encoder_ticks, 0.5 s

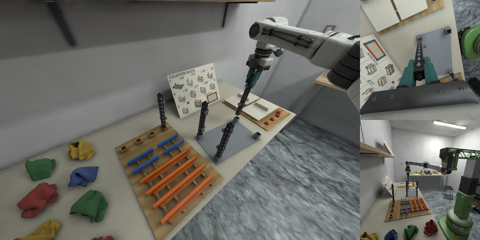R joints 72 95 -88 58 93 -94 -91, 770 -522 301, 0 0 -100, -97 24 0, 23. Torso joints 488. Base. Head -37 43. Camera 508 144 595, 58 -44 -68, -60 -80 0
2871,3126,1044,2704,3108,978,1015,23,488,0,0,2048,1625,2537

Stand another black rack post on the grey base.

2869,3104,1041,2685,3090,992,944,0,488,0,0,2048,1624,2535
